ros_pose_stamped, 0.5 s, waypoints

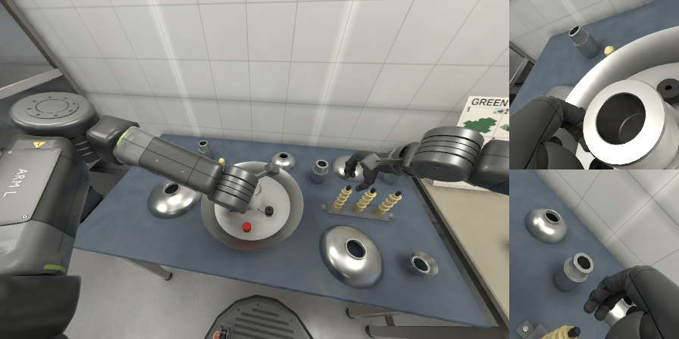R 503 -210 165, 0 1 -100, 97 25 0, 34, tips 15 22 125, 24 71 125, 7 71 125, -10 40 66, -21 39 59. L 408 145 112, 0 -1 -100, -73 -69 0, 34, tips 19 -21 125, 24 -70 126, 6 -70 125, -10 -40 66, -22 -39 60. Base. Head 10 39. Camera 151 12 557, 66 14 -74, 17 -98 -3
right_pose: {position: {x: 0.5028, y: -0.2097, z: 0.1653}, orientation: {x: -0.611, y: -0.791, z: -0.002, w: 0.002}}
right_gripper: {position: 0.0339}
right_thumb: {thumb_x: 0.0153, thumb_y: 0.0223, thumb_z: 0.1245}
right_index: {index_x: 0.0239, index_y: 0.0710, index_z: 0.1252}
right_middle: {middle_x: 0.0067, middle_y: 0.0715, middle_z: 0.1249}
right_ring: {ring_x: -0.0101, ring_y: 0.0400, ring_z: 0.0660}
right_little: {little_x: -0.0211, little_y: 0.0395, little_z: 0.0594}
left_pose: {position: {x: 0.4085, y: 0.1449, z: 0.1122}, orientation: {x: 0.919, y: -0.395, z: 0.002, w: 0.003}}
left_gripper: {position: 0.0345}
left_thumb: {thumb_x: 0.0192, thumb_y: -0.0207, thumb_z: 0.1247}
left_index: {index_x: 0.0237, index_y: -0.0702, index_z: 0.1255}
left_middle: {middle_x: 0.0064, middle_y: -0.0702, middle_z: 0.1252}
left_ring: {ring_x: -0.0100, ring_y: -0.0401, ring_z: 0.0661}
left_little: {little_x: -0.0217, little_y: -0.0393, little_z: 0.0597}
base: {forward: 0.0000, left: 0.0000, turn_left: 0.000}
head: {pan: 0.175, tilt: 0.682}

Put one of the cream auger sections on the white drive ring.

right_pose: {position: {x: 0.5027, y: -0.2091, z: 0.1656}, orientation: {x: -0.611, y: -0.791, z: -0.002, w: 0.001}}
right_gripper: {position: 0.0338}
right_thumb: {thumb_x: 0.0150, thumb_y: 0.0221, thumb_z: 0.1245}
right_index: {index_x: 0.0238, index_y: 0.0712, index_z: 0.1254}
right_ring: {ring_x: -0.0102, ring_y: 0.0399, ring_z: 0.0659}
right_little: {little_x: -0.0215, little_y: 0.0395, little_z: 0.0587}
left_pose: {position: {x: 0.4085, y: 0.1423, z: 0.1183}, orientation: {x: 0.919, y: -0.394, z: -0.002, w: -0.004}}
left_gripper: {position: 0.0188}
left_thumb: {thumb_x: 0.0069, thumb_y: -0.0288, thumb_z: 0.1226}
left_index: {index_x: 0.0238, index_y: -0.0709, index_z: 0.1251}
left_middle: {middle_x: 0.0063, middle_y: -0.0707, middle_z: 0.1252}
left_ring: {ring_x: -0.0100, ring_y: -0.0401, ring_z: 0.0662}
left_little: {little_x: -0.0210, little_y: -0.0391, little_z: 0.0593}
base: {forward: 0.0000, left: 0.0001, turn_left: 0.000}
